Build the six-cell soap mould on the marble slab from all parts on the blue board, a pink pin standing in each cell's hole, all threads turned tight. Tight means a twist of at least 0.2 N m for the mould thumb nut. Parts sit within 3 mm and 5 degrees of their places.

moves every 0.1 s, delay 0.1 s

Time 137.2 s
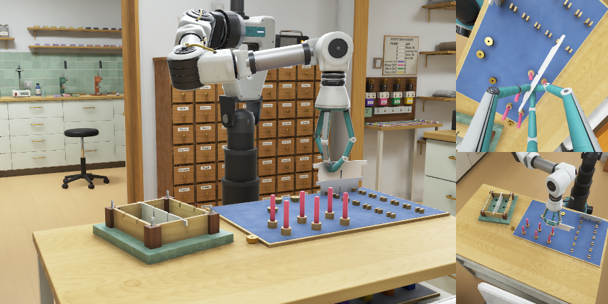C509 R560560565500600500550500413000t500491699i505503699m496503699e472498587

R426498472501497501500
R427498472500497501500
R427498472500497501500
R427498473500497501500
R426497472501497501500e452481515
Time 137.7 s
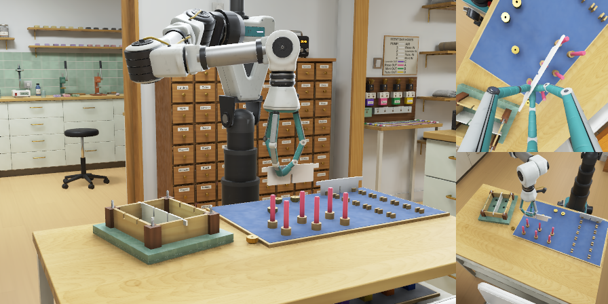C509 R528560552499600501554501416000t500491699i505503699m496503699e445494591

R426497472500497501500e455480516
R426497472500497501500e460481516
R427498473500496501500e464484517
R427499472500496501500m513490494e469485516
R427500472500495501500
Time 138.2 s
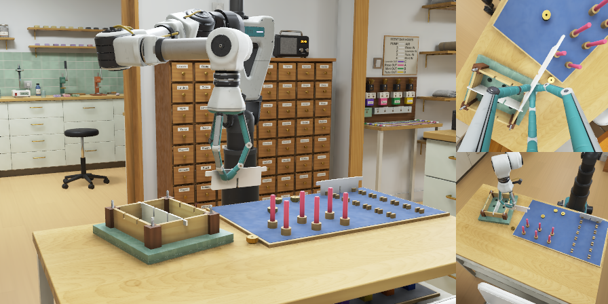C509 R495560539498600502558502419000t500491699i505503699m496503699e426485598

R428502473500496501500
R433504475
R446510480
R462515487
R479518494
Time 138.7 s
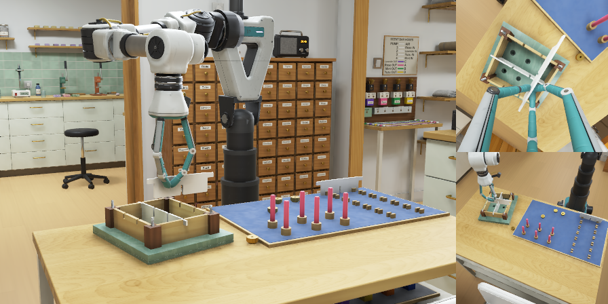C509 R465562527498600502562503422000t500491699i505503699m496503699e416481603

R492517498
R498511501
R501506502
hold
Ri485492493m512489494
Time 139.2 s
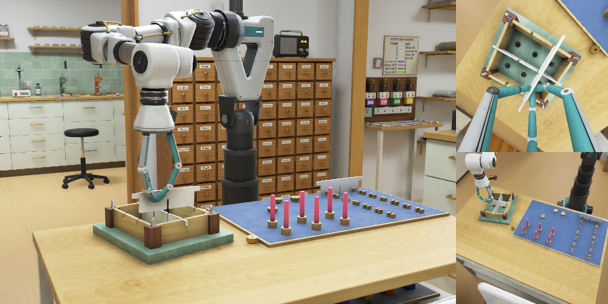C509 R459569525498600502562503422000t500491699i505503699m496503699e416482604

hold
Rt500513495m514491493
Ri486491494
R500498501500499500500
R501500502499498501500
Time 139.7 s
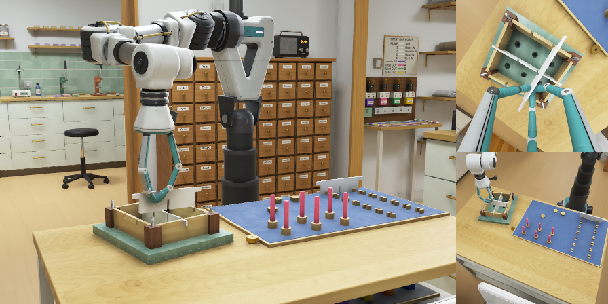C509 R459569525497600502562503422000t500492699i504504698m496504699e416482604

R501501503498497502500
R502504504498497503500
R502504504497498503500
R503505503497499503500
R502505503497500503500
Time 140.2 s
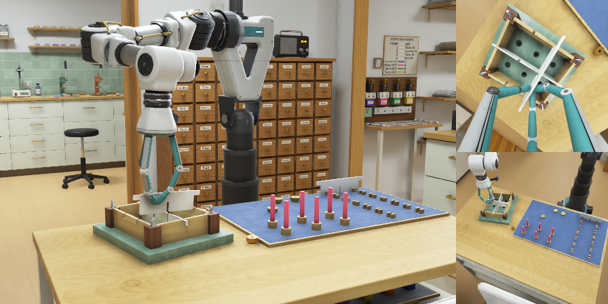C509 R460571525494600500565503424000t500492699i505504699m496504699e416482604

R502504503
R502503503500500500500
R500503501502500498500
R498504500504500495500
R497505499505500494500
